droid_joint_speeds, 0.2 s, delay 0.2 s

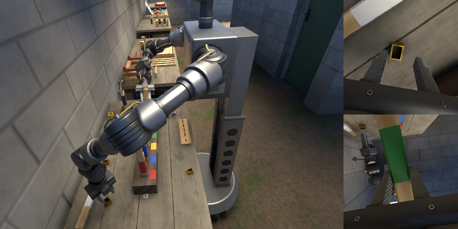R joints 64 40 -96 124 -15 0 53, 365 12 259, -8 93 -36, -99 -11 -9, 29. L joints 81 45 -122 74 -47 7 -104, 541 429 58, 3 -9 -100, -73 -69 4, 46. Torso joints 779. Base. Camera 235 891 818, -1 -80 -59, -100 5 -5

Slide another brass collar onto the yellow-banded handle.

[-0.12, -0.17, 0.04, -0.17, 0.09, 0.00, -0.01, 1.00, 0.00, 0.00, 0.00, 0.01, 0.00, -0.01, 0.01, 0.58, 0.000, 0.000, 0.000, 0.00]
